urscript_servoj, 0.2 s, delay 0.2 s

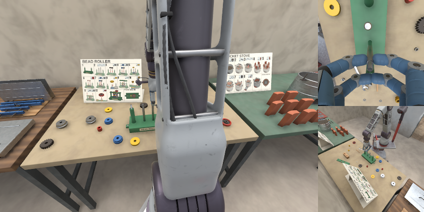R joints 46 12 122 0 46 1, 597 -311 149, 0 0 -100, 68 -73 0, 6, tips 18 -12 131, 18 10 131, -18 6 130, -18 -4 129. Torso joints 344. Head -56 37. Camera 283 118 530, 45 -66 -60, -82 -57 0
servoj([0.8114, 0.2094, 2.1216, -0.0082, 0.8097, 0.0164])
rq_move(242)
set_thumb([0.018, -0.012, 0.131])
set_index([0.018, 0.010, 0.131])
set_middle([-0.018, 0.006, 0.130])
set_ring([-0.018, -0.004, 0.129])
set_torso([0.344])
set_head([-0.9687, 0.6456])

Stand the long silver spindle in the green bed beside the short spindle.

servoj([0.8125, 0.2245, 2.1394, -0.0071, 0.7774, 0.0149])
rq_move(255)
set_thumb([0.018, 0.000, 0.123])
set_index([0.018, -0.009, 0.118])
set_middle([-0.018, -0.010, 0.118])
set_ring([-0.018, 0.012, 0.118])
set_head([-0.9663, 0.6462])
